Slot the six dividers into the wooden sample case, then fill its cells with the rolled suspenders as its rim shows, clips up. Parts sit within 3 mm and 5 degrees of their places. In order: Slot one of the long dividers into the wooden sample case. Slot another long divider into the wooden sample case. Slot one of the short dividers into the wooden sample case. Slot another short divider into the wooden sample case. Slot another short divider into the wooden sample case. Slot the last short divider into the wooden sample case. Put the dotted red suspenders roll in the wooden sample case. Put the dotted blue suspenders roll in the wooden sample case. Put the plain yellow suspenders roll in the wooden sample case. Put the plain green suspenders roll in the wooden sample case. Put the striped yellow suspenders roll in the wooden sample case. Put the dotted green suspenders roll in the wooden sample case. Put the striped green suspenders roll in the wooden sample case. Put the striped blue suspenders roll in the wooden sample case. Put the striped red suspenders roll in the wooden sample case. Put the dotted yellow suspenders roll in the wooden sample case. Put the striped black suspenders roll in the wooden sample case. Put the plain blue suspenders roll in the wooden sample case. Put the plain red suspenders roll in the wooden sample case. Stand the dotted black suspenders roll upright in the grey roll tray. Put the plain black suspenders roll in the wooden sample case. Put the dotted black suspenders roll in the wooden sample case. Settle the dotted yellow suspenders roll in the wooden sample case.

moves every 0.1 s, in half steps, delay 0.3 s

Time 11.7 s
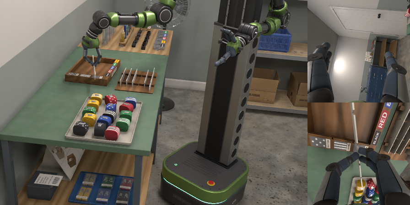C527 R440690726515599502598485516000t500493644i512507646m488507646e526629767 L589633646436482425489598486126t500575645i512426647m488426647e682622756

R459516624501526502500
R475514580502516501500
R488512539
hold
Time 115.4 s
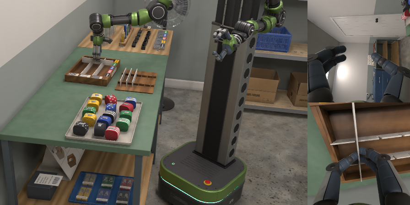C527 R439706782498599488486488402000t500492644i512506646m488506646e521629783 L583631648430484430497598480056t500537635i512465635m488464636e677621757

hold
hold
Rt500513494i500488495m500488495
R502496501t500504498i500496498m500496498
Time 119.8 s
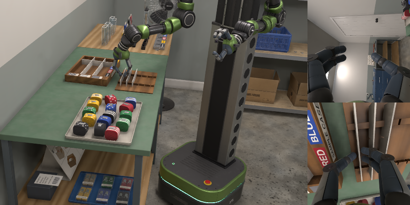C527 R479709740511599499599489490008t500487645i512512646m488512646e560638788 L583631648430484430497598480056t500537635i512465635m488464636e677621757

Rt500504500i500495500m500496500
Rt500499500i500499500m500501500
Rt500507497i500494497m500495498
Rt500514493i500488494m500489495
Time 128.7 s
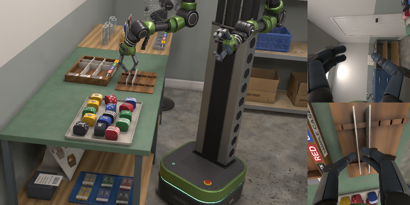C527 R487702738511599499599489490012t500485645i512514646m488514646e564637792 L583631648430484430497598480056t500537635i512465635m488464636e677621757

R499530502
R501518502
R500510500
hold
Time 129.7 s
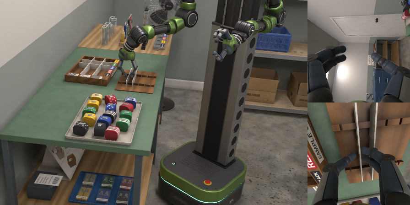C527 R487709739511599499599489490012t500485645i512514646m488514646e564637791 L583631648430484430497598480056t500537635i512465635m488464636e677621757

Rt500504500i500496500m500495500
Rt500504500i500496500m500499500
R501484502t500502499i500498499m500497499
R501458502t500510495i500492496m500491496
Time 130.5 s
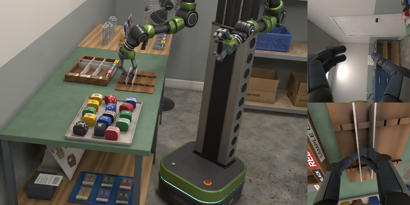C527 R487707739511599499599489490000t500492645i512508646m488508647e564637792 L583631648430484430497598480056t500537635i512465635m488464636e677621757

R397470534499596498500
R395486534499600498500
R397494534499602498500
R401496532499602498500
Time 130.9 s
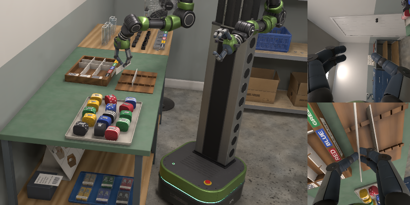C527 R477694742511599494591488460000t500493644i512508646m488507646e558637787 L583631648430484430497598480056t500537635i512465635m488464636e677621757

R400500535499602498500
R394504537500602500500
R392508537500594500500
R395514534500580500500
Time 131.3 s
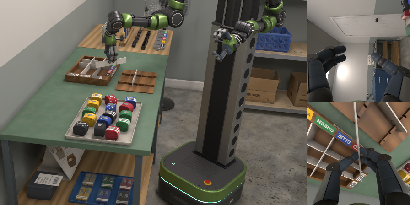C527 R459693747507599488552486416000t500493644i512508646m488507646e541635779 L583631648430484430497598481056t500537635i512465635m488464636e677621757

R420516527500556500500
R452514516
R483508507501512502500
R499502502
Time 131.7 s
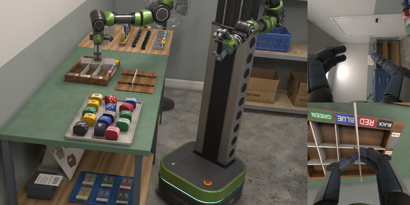C527 R441694753500599485500485401000t500493644i512508646m488507646e521628774 L583631648430484430497598481056t500537635i512465635m488464636e677621757

hold
hold
hold
hold
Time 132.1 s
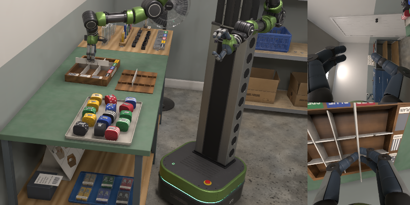C527 R434697755498599485486485402000t500493644i512508646m488507646e514624773 L583631648430484430497598480056t500537635i512465635m488464636e677620757

hold
hold
R504498501
R506498500
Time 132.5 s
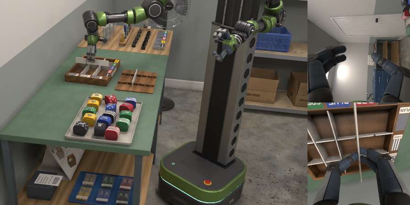C527 R435697755498599486486485402000t500493644i512508646m488507646e514624773 L583631648430484430497598480056t500537635i512465635m488464636e677621757

hold
hold
hold
R502506499504500505500
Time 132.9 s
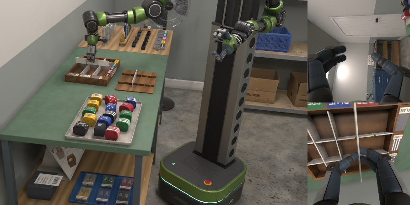C527 R435697755498599486486485402000t500493644i512508646m488507646e514624773 L583631648430484430497598480056t500537635i512465635m488464636e677621757

R500514500507498510500
R502520499
R502520499
R506514500
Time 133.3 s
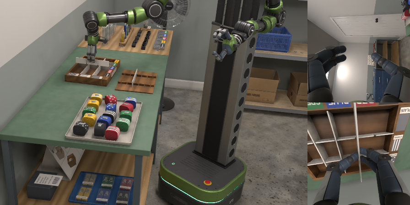C527 R435697755497599487487486402000t500493644i512508646m488507646e515624773 L583631648430484430497598480056t500537635i512465635m488464636e677621757

R508510500
R508508500
R504510501501500498500
R502512501500500494500
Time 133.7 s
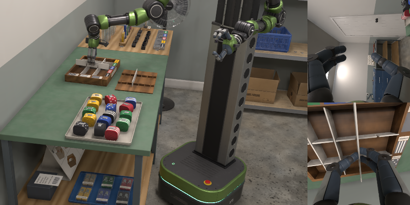C527 R435701755494599489488488401000t500493644i512508646m488507646e516625773 L583631648430484430497598480056t500537635i512465635m488464636e677621757

R501510502499500490500
R500506500i500485492m500484492
R501502502
R502500501499500498500
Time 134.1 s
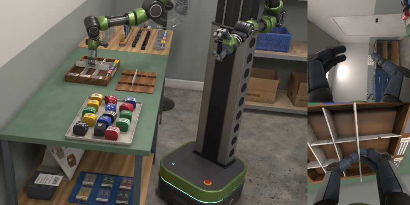C527 R435703755496599489488488401000t500493644i512508646m488507646e515624772 L583631648430484430497598480056t500537635i512465635m488464636e677621757

R502498501
hold
hold
R502506499
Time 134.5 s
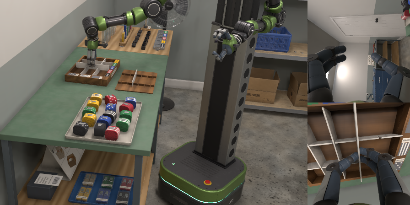C527 R435704755499599488487488402000t500493644i512508646m488507646e512623772 L583631648430484430497598480056t500537635i512465635m488464636e677621757

R502516501
R502522501
R504524501
R502518499
R502512499
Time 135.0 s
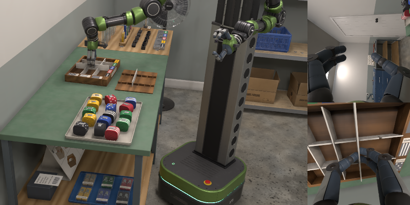C527 R435705755499599488487488402000t500493644i512507645m488507646e511622771 L583631648430484430497598480056t500537635i512465635m488464636e677621757

R502506499
hold
R502500501
hold
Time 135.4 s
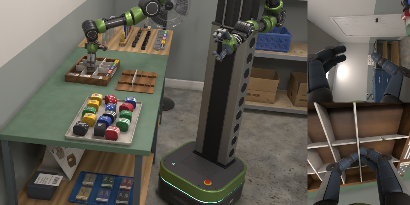C527 R435708755499599488487488402000t500493644i512507645m488507646e510621771 L583631648430484430497598480056t500537635i512465635m488464636e677621757

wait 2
R502496499t500512494i500488495m500488494
R502494499t500504498i500496498m500496498
Rt500499500i500501500m500501500
R502490501t500498500i500502500m500502500
R502472501t500497500i500503500m500503500
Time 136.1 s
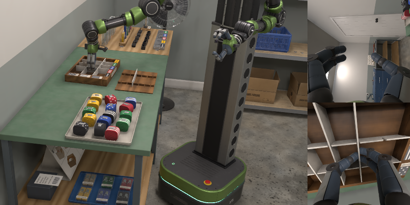C527 R435709755499599488487488402000t500493644i512508645m488507646e510621771 L583631648430484430497598480056t500537635i512465635m488464636e677621757

R506452500500496500500t500497500i500503500m500503500
R527438494500484500500
R556436486500466500500t500497500i500502500m500503500
R595450475500438500500t500497500i500502500
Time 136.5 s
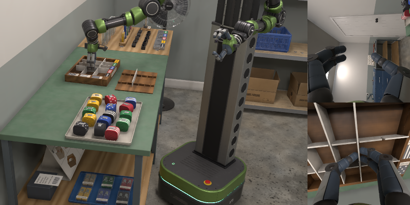C527 R435707755499599488487488402002t500490644i512510646m488510646e511621771 L583631648430484430497598480056t500537635i512465635m488464636e677621757

R624466467500414500500t500497501i500502501m500502500
R635482463500398500500
R635492463500392500500
R629496465501390502500m500501500
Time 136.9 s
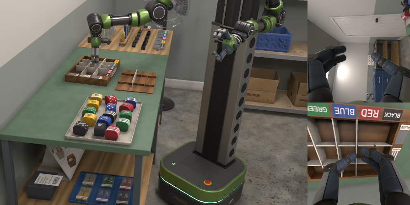C527 R442697753501599488504488401009t500487644i512513646m488513646e522628774 L583631648430484430497598480056t500537635i512465635m488464636e677621757

R626500466501390502500
R629508465500390500500
R633516464500394500500
R628530467500408500500
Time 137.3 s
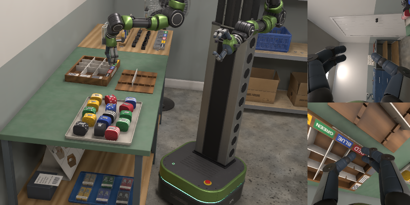C527 R464695746507599491560488421012t500485645i512514647m488514646e546636780 L583631648430484430497598480056t500537635i512465635m488464636e677621757

R611540472498428501500
R574536481498454499500
R537526490
hold
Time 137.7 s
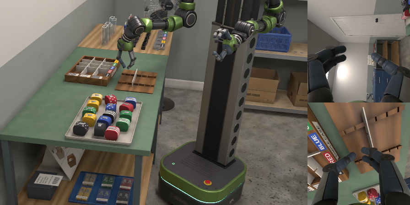C527 R486698740510599497595489471012t500485645i512514647m488515646e564637791 L583631648430484430497598480056t500537635i512465635m488464636e677621757

hold
hold
R501500502
hold
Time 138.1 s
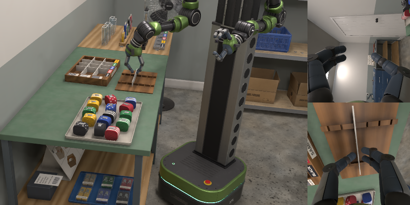C527 R496703738511599499599489491012t500485645i512514647m488515646e568637796 L583631648430484430497598480056t500537635i512465635m488464636e677621757

hold
hold
hold
R498500501
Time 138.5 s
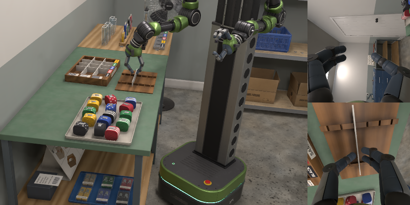C527 R495703738511599499599489491012t500485645i512514647m488515646e568637796 L583631648430484430497598480056t500537635i512465635m488464636e677621757

hold
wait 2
R501516502
R499530504
R499534504
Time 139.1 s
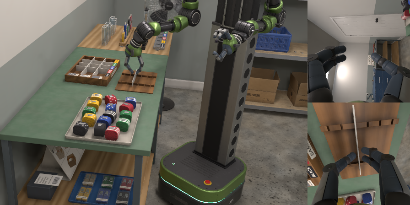C527 R495703738511599499599488490012t500485645i512514647m488515646e568637796 L583631648430484430497598480056t500537635i512465635m488464636e677621757

R499528502
R500516500
R500508500
hold
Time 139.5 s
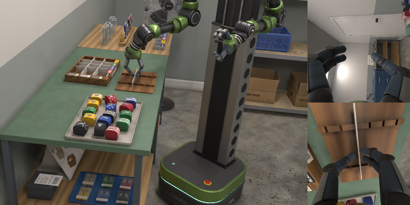C527 R495707738512599499599488490012t500485645i512514647m488515646e568637796 L583631648430484430497598480056t500537635i512465635m488464636e677621757

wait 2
Rt500505500i500494500m500495500
hold
Rt500505500i500494500
Rt500505500i500494500m500495500
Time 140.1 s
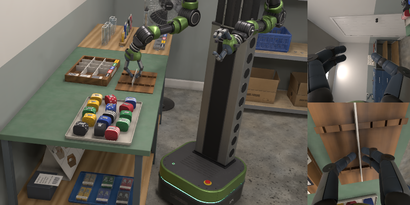C527 R495709738511599499599489490012t500485645i512514647m488515646e568637796 L583631648430484430497598480056t500537635i512465635m488464636e677621757

Rt500505500m500495500
Rt500499500i500499499m500495500
Rt500504498i500495498m500497499
Rt500513494i500489495m500492496
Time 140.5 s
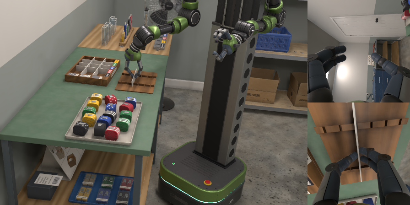C527 R495709738511599499599489490001t500490646i512508647m488509647e568637796 L583631648430484430497598480056t500537635i512465635m488464636e677621757

Rt500520489i500484492m500487493
Rt500521488i500482491m500485492
R500484500t500520489
R500456500
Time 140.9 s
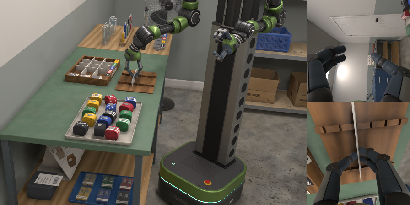C527 R495709738511599499599488490000t500491645i512507647m488507647e568637796 L583631648430484430497598480056t500537635i512465635m488464636e677621757

R483428513500514500500t500519490
R454412534500538500500
R419418559499566498500
R393440576499586498500
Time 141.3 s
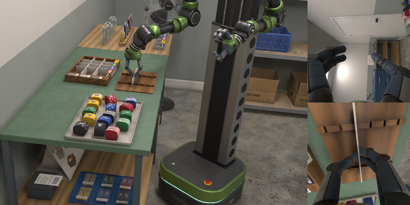C527 R495707738511599499599488490000t500493644i512507647m488507646e568637796 L583631648430484430497598480056t500537635i512465635m488464636e677621757

R381466586499600498500
R379484587501606498500
R381492586501608498500
R383494586499608498500
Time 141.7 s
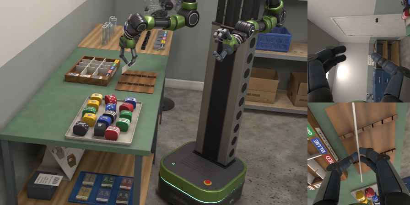C527 R484693746511599494591488461000t500493644i512507647m488507646e564637792 L583631648430484430497598480056t500537635i512465635m488464636e677621757

R380494589500608500500
R375492592500608500500
R376494592500596500500
R386496582500578500500
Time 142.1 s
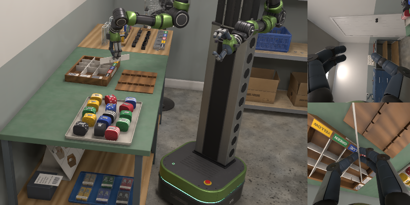C527 R464691760507599488551486415000t500493644i512507647m488507646e549637784 L583631648430484430497598480056t500537635i512465635m488464636e677621757

R416502564500552500500
R452504537
R484504515
hold
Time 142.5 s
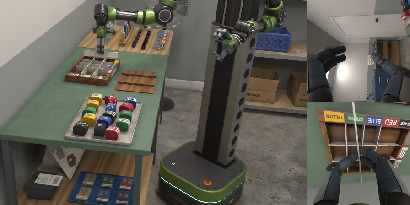C527 R443691775500599485496485401000t500493644i512507647m488507646e527631782 L583631648430484430497598480056t500537635i512465635m488464636e677621757

hold
hold
hold
hold
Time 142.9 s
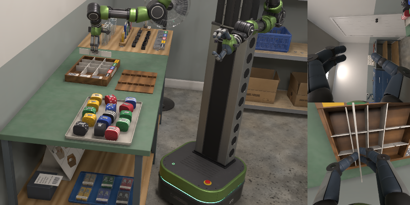C527 R436692780498599485485485402000t500493644i512507647m488507646e520628783 L583631648430484430497598480056t500537635i512465635m488464636e677621757

R502500501500502500500
B501501500
B507505501
B518514502
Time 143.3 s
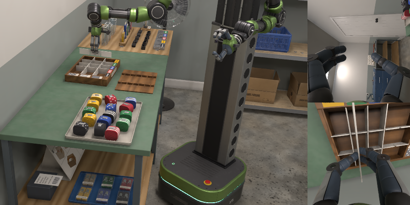C527 R436692779498599485485485402000t500493644i512507647m488507646e520628783 L583631648430484430497598480056t500537635i512465635m488464636e677621757

B531524503
B539531503
Rt500518490m500484491 B543533503
B542532503
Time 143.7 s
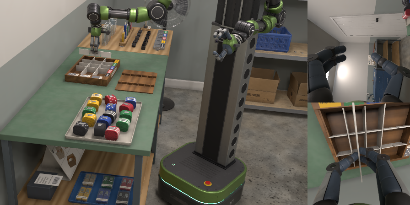C527 R436692776498599484484484403000t500493644i512507647m488507646e520628779 L583630646430483430497598480056t500537635i512465635m488464636e676621753

B536527503
B524519503
B511508501
hold
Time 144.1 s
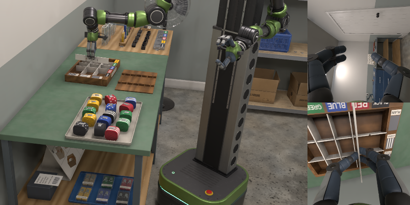C527 R434692750498599486485485402000t500493644i512507647m488507646e518628755 L583632620431484429497598481056t500537635i512465635m488464636e675621732

hold
hold
hold
hold
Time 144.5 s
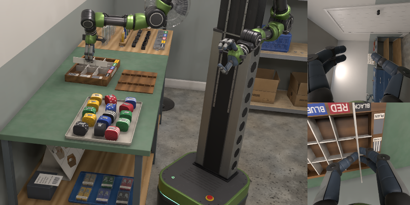C527 R434692741498599485486485402000t500493644i512507647m488507646e518629747 L583631612431484429497598481056t500537635i512465635m488464636e675620724

hold
hold
R503498503
hold
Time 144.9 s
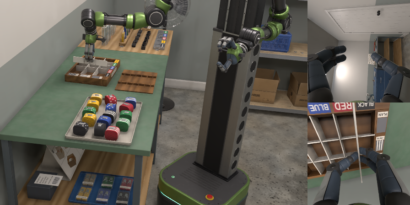C527 R434692743498599485486485402000t500493644i512507647m488507646e517628747 L582631614431484429497598480056t500537635i512465635m488464636e674621724

hold
hold
hold
R500514494
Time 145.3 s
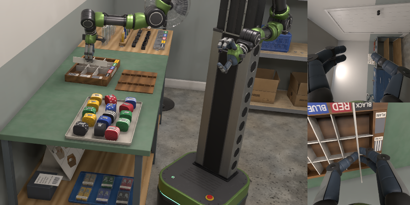C527 R434692742498599485486485402000t500493644i512507647m488507646e518628747 L582631613431484429497598480056t500537635i512465635m488464636e675620724

R498526492
R498528492
R499518496
hold
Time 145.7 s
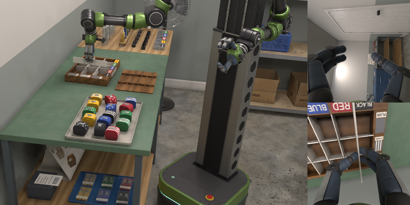C527 R434692742498599485486485402000t500493644i512507647m488507646e517628747 L582631613431484429497598480056t500537635i512465635m488464636e675621724

hold
hold
hold
R502498501
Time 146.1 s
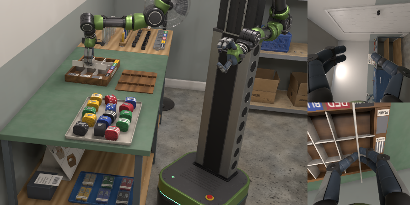C527 R433697741498599485486485402000t500493644i512507647m488507646e516628746 L582631613431484429497598480056t500537635i512465635m488464636e675621724

R504498501
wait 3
R502506501505500505500
R502516501510500507500
R502522499
R504522499
R506516500t500517491i500481490m500484492
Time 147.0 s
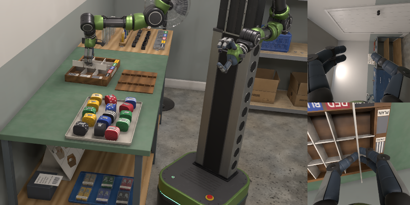C527 R433697741497599486486485402000t500493644i512507647m488507646e516628746 L582631613431484429497598480056t500537635i512465635m488464636e675621724

R510510499
R508508500
R506510500499500498500
R502510501500500494500
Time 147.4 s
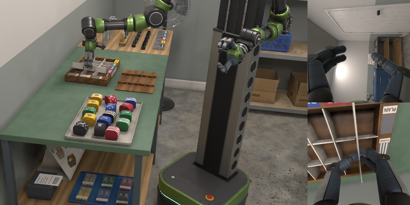C527 R433701741495599490486489402000t500493644i512507647m488507646e517628746 L582631613431484429497598480056t500537635i512465635m488464636e675621724

R501510502499500490500
R500506500499500490500
hold
R502500501
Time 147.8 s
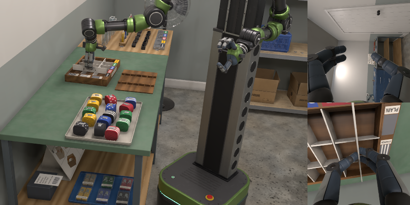C527 R433702741496599490486489402000t500493644i512506646m488507646e517628746 L582631613431484429497598480056t500537635i512465635m488464636e675621724

hold
hold
hold
R502506499
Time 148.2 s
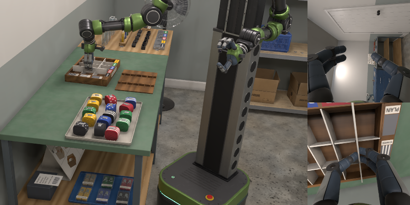C527 R433704741500599489485489402000t500493645i512506647m488507646e513626745 L582631613431484429497598480056t500537635i512465635m488464636e675621724

R504516499
R504522499
R504522501
R502518501
